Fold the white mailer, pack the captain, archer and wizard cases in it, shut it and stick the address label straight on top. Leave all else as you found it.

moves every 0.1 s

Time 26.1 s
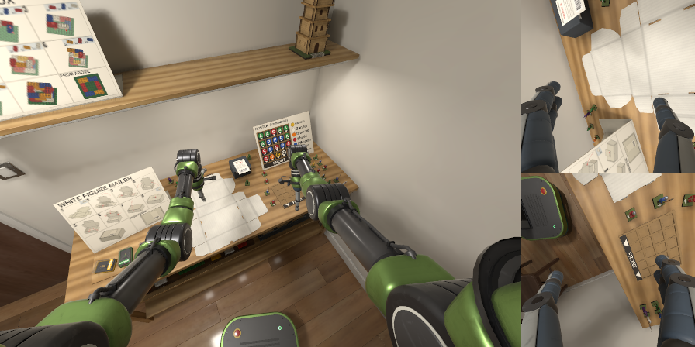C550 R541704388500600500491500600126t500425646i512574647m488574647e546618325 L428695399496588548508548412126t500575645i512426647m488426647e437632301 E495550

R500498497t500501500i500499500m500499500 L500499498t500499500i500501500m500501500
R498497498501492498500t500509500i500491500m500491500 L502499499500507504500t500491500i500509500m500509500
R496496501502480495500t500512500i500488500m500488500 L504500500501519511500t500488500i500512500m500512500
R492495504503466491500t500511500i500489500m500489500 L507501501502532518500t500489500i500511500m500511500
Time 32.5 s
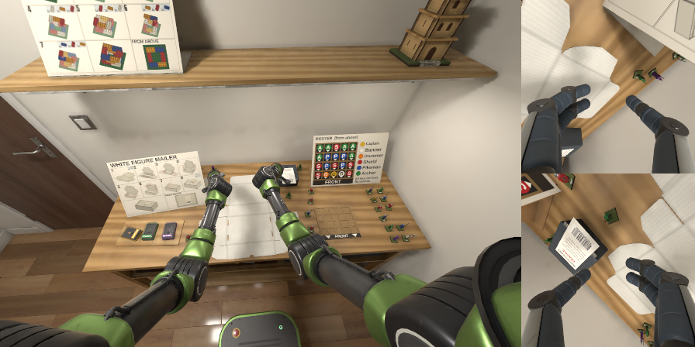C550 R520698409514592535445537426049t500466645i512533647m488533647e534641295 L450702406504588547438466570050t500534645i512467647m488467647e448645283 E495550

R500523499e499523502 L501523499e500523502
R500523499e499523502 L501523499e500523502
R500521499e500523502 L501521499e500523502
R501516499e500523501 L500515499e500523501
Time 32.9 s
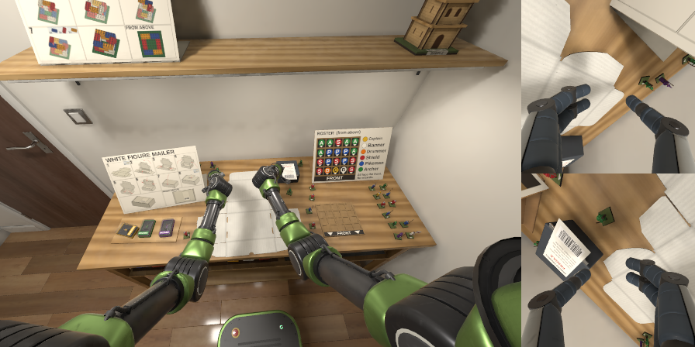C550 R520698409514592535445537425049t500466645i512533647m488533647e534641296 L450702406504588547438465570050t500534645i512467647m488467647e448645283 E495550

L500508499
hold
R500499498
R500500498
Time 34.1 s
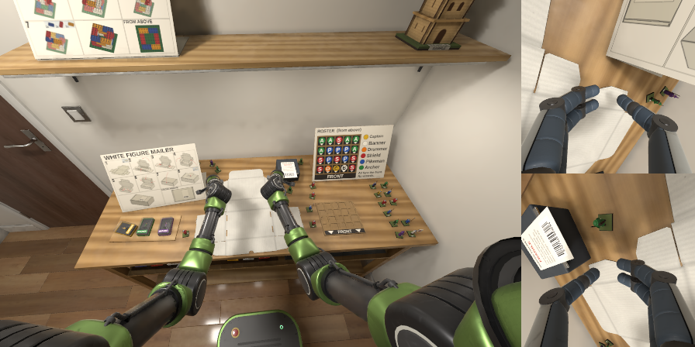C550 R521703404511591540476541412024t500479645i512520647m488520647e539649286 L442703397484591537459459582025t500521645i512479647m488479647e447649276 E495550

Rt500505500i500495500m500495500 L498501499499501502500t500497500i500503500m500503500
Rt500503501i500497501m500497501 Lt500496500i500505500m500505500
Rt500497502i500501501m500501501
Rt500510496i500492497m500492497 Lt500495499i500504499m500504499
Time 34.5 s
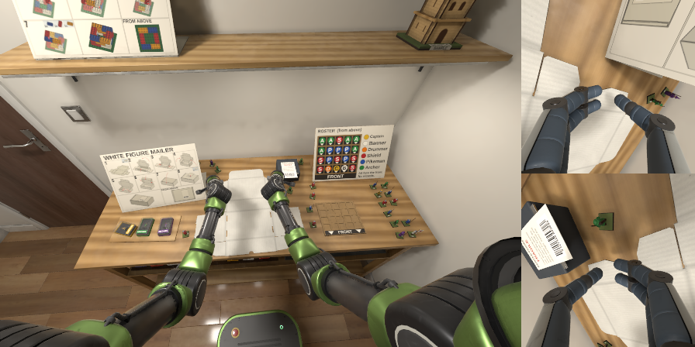C550 R521704404510591540477541412016t500483645i512517646m488517646e540649285 L442704396482591537461459583017t500517645i512483646m488483646e447649275 E495550

Rt500501500i500499500m500499500 Lt500484493i500513495m500513495
R500505499t500507498i500495499m500495499 L500505499t500495499i500504499m500504499
R500516499t500495503i500503502m500503502 L500516499t500490496i500509497m500509497
R500526499i500502501m500502501 L500526499t500509504i500494503m500494503
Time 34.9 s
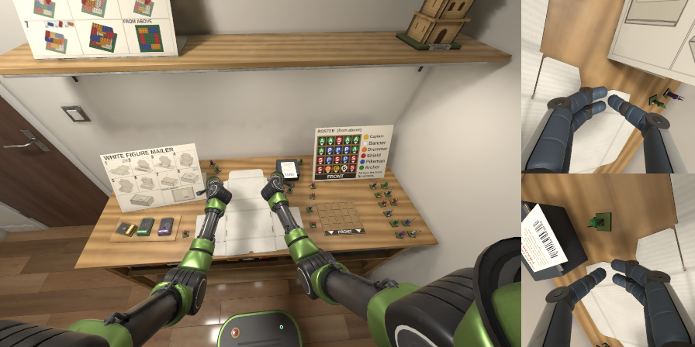C550 R521707404511591539477541412009t500487645i512513646m488513646e539649285 L442707396482591537461459582000t500507642i512492644m488491644e447649276 E495550

R500530498t500495502 L501530499
R500526498t500498500 L501527498t500509504
R500519499 L501520498
R500512499 L500511498
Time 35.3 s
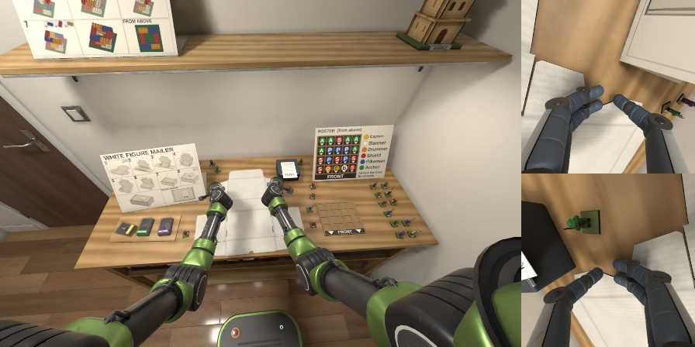C550 R521716404510591539477541412014t500484645i512515646m488515646e539648287 L442717396482591537461459583013t500516645i512485646m488485646e448648278 E495550

L500504499
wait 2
Ri500502501m500502501
Li500498501m500498501
R501502499 L499503499
R501505499i500503501m500503501 L499505499m500497501
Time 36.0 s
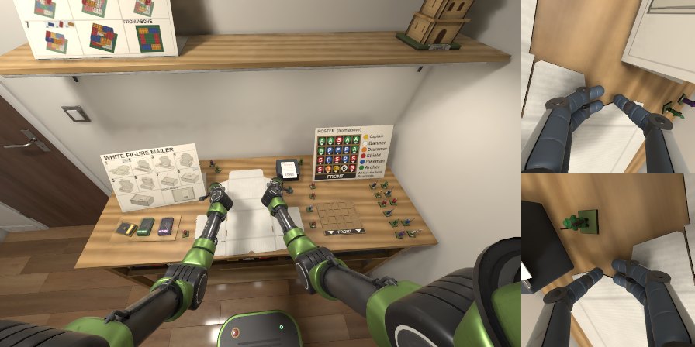C550 R521717404510591540477541412012t500484645i512513646m488513646e538647289 L442717396482591537461459582013t500516646i512486646m488486646e448648279 E495550

R501507499i500503502m500503502 L499507499i500497501
Ri500504502m500504502
Li500496502m500496502
Ri500506503m500506503 Li500495503m500495503
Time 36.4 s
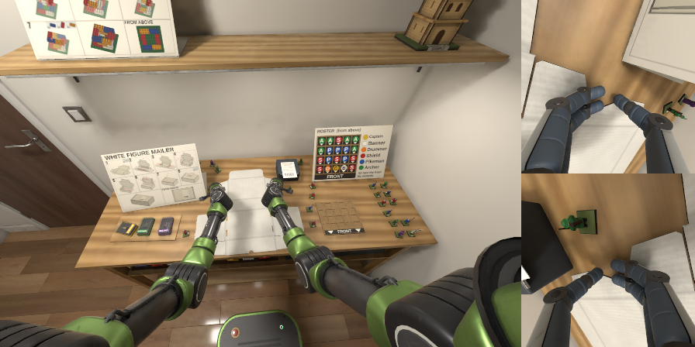C550 R521717405510591540477541412011t500484645i512512645m488512645e538647290 L442717397483591537461459582011t500516646i512487645m488487645e448648281 E495550

Ri500507503m500507503
Li500494503m500494503
R501504497i500508503m500508503 L499505497i500493503m500493503
R501501492 L499502493
R502500483i500509503m500509503 L500500484
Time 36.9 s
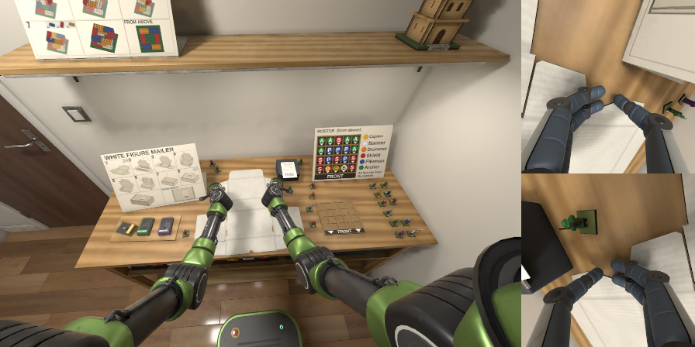C550 R521717404510591540477541412011t500484645i512512646m488512646e538648288 L442717396483591537461459582011t500516646i512488646m488488646e448648279 E495550

R503500473 L501500473i500492503m500492503
R504500466i500509503m500509503 L502500465i500491503m500491503
R504501464i500509503m500509503 L503501464
R504502469 L502502469i500492502m500492502
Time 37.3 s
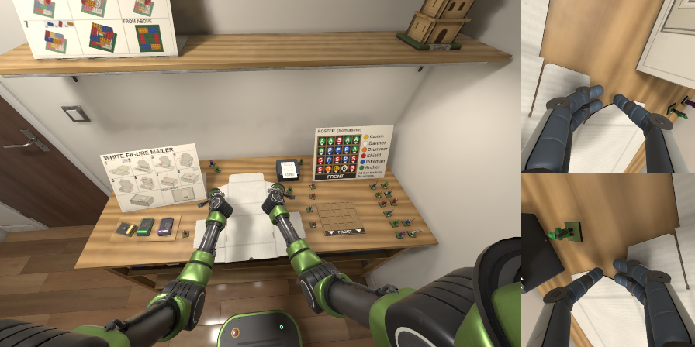C550 R522716394510591540477541412014t500484645i512516647m488516647e542652277 L443716386483591537461459582014t500516646i512485647m488485647e447653268 E495550

R503503475i500507502 L502503476
R503502484 L501501484i500494501m500494501
R502499492m500506501 L501499492m500495501
R501491498i500506501 L500491497
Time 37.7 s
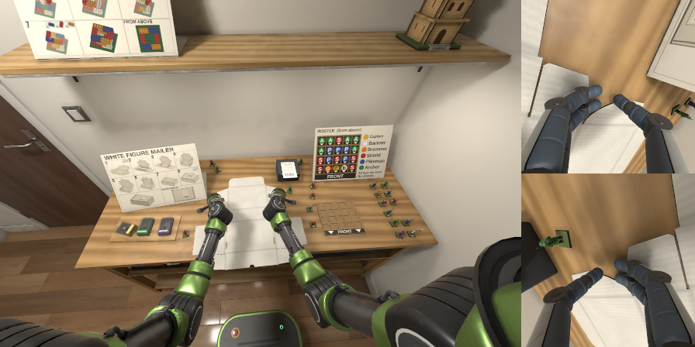C550 R522716388510591540477541412016t500484645i512517648m488517648e544654271 L443716380482591537461459582016t500516646i512483648m488483648e446654262 E495550

R500481499m500504501 L500480499i500496500
R497474490501499500500t500491500i500509499m500507499 L507476498497498498500i500501499m500501499
R493475474502497500500t500483500i500512498m500512498 L521483494493493495500i500505499m500505499
R487478456503495500500t500483500 L536492491489489492500i500505499m500505498
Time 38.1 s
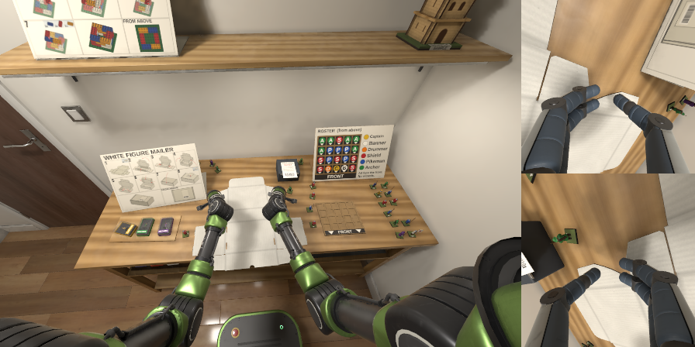C550 R521709384510591541478542412031t500477645i512526648m488525648e545655266 L446710379484593533457463583018t500516646i512481647m488481648e447654261 E495550

R484480442504494500500 L547496489487487491500i500504499m500504499
R482483434505493500500 L552499488486486490500
R481487430505493499500 L554503487486486490500
R481490429505492499500 L544509489486486490500
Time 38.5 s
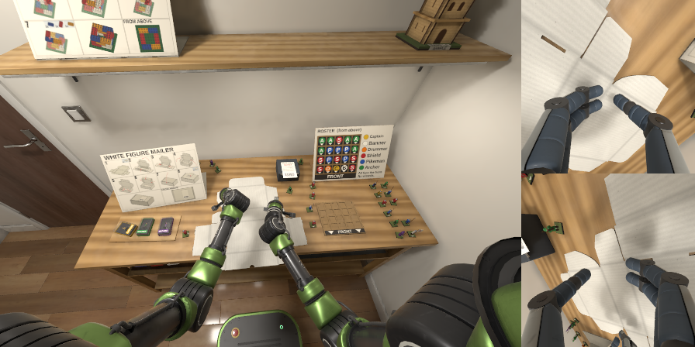C550 R515702362507588546486547413050t500466645i512533647m488533647e553657247 L463710375491598515440482578014t500516646i512484647m488485647e452651271 E495550

R482492428505492500500 L527517493486487490500
R482494428505492500500 L511522497489489492500
R482495427505492500500 L503522499493494495500
R482497428506492500500 L500516499
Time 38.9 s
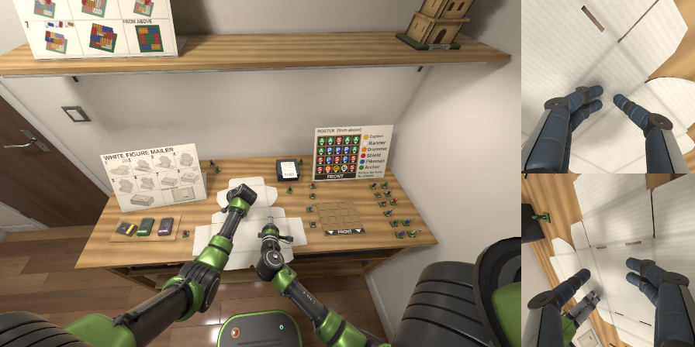C550 R508699337502585553494553415050t500466645i512533647m488533647e568654234 L471717373499600501429499571014t500516645i512484646m488485646e456647280 E495550

R482502428505492500500 L500509499
R484517437505492500500
R488538452505493500500
R492550470504493500500 Li500500501
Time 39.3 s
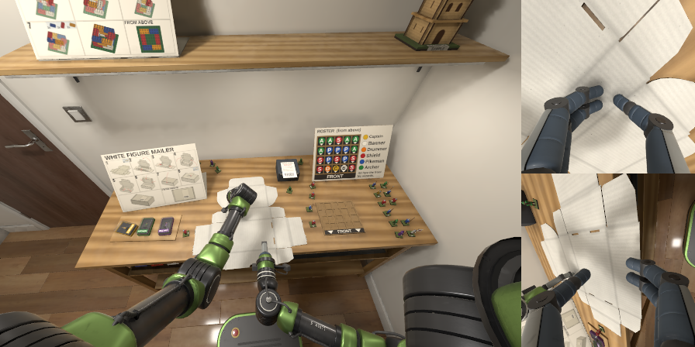C550 R502704315497581559502559419050t500466645i512533647m488533647e582651239 L471717375500600500429499570013t500516645i512485646m488485646e456646282 E495550

R495549486503494500500
R498536495502496500500
Lt500501501m500499501
R500507500
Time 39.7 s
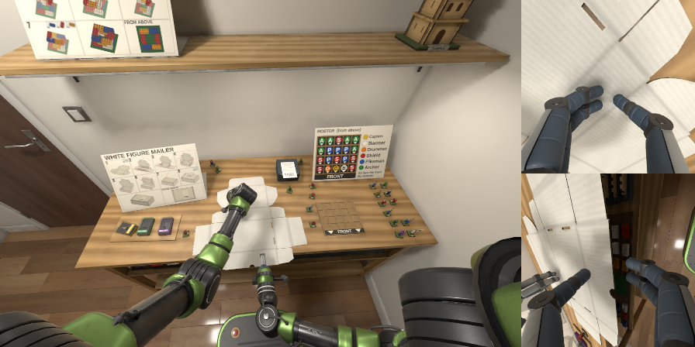C550 R501718311494578562507562422050t500466645i512533647m488533647e582652242 L471717374500600500429500570013t500516645i512485646m488485646e456646282 E495550

hold
hold
hold
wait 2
R499500502
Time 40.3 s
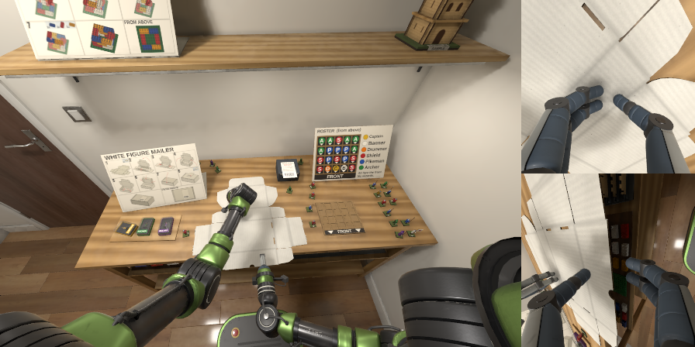C550 R501719311494579562507562422050t500466645i512533647m488533647e582652242 L471717374500600500429500570013t500516645i512485646m488486646e456646282 E495550

Lm500498501
Lt500501501
Lt500501502
hold
Li500499502
R500501502 Li500500501m500498501
R500501511 Lt500502501
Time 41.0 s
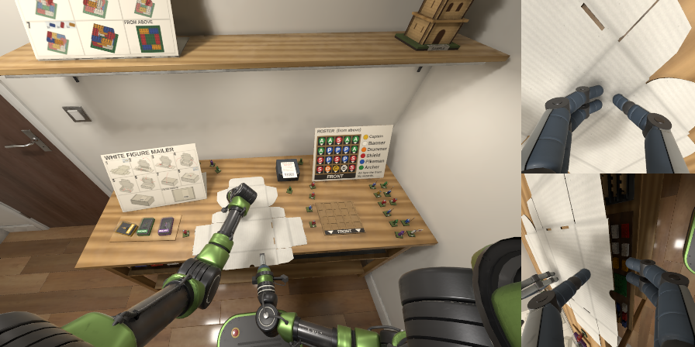C550 R501719312494579562507562422050t500466645i512533647m488533647e581652242 L471717374500600500429499570013t500515646i512485647m488485647e456646282 E495550

R499500520
R498498524 Lt500503501
R498494521500499500500
R499484514499499500500
